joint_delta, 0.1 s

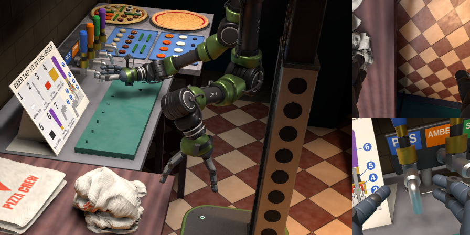R joints 1 0 60 122 -47 -34, 626 -169 84, 99 -5 -9, -6 -99 -11, 61, tips 0 -39 145, 12 39 146, -12 39 146. L joints 60 -12 115 -36 -110 -66, 184 516 110, 10 17 -98, -100 -1 -10, 126, tips 0 75 145, 12 -74 147, -12 -74 147. Torso joints 756. Base. Camera 107 1697 994, 9 -86 -50, -99 -14 6

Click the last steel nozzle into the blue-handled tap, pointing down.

R504405632467515545501t500499500i500500500m500500500 L500500500500500500500 B500500500
